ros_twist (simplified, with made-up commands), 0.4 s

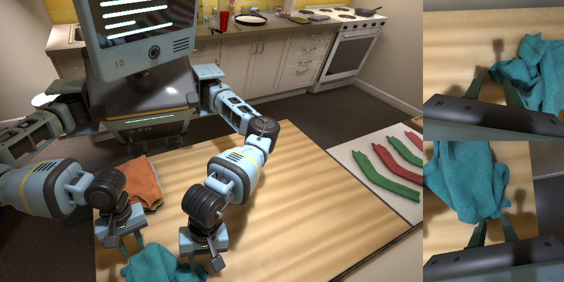R 557 -110 44, 29 6 -96, 17 -99 -1, 32. L 652 59 48, 24 -6 -97, -19 -98 2, 44. Base. Camera 823 2 648, -69 25 -68, 31 95 4

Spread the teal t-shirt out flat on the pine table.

right_twist: {linear: {x: 0.017, y: 0.005, z: -0.048}, angular: {x: -0.01, y: 0.07, z: 0.00}}
right_gripper: {position: 0.032}
left_twist: {linear: {x: 0.007, y: -0.009, z: -0.051}, angular: {x: -0.01, y: 0.12, z: 0.00}}
left_gripper: {position: 0.044}
cmd_vel: {linear: {x: 0.000, y: 0.000}, angular: {z: 0.000}}
